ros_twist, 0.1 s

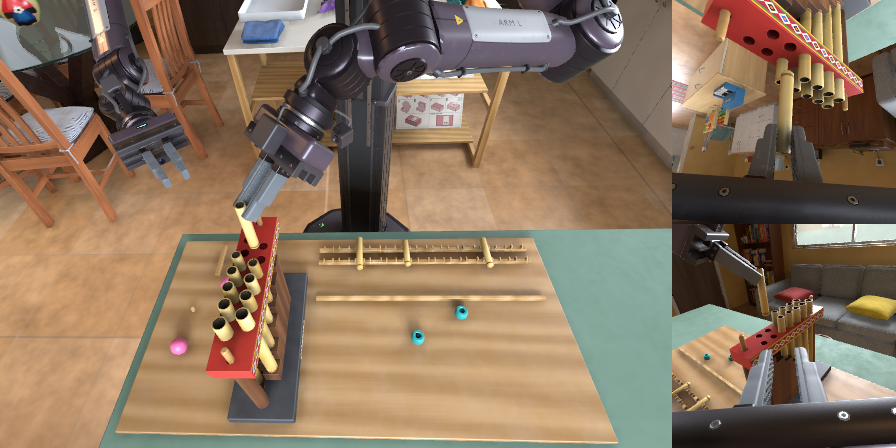R 528 -115 288, 50 85 -17, 86 -50 0, 20. L 584 71 332, 67 -38 -64, 50 87 0, 13. Base. Camera 831 310 662, -59 -28 -76, -37 93 -5

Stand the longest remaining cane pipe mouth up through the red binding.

right_twist: {linear: {x: 0.000, y: 0.000, z: 0.000}, angular: {x: 0.00, y: 0.00, z: 0.00}}
right_gripper: {position: 0.020}
left_twist: {linear: {x: 0.004, y: 0.012, z: -0.058}, angular: {x: 0.00, y: 0.00, z: 0.00}}
left_gripper: {position: 0.000}
cmd_vel: {linear: {x: 0.000, y: 0.000}, angular: {z: 0.00}}
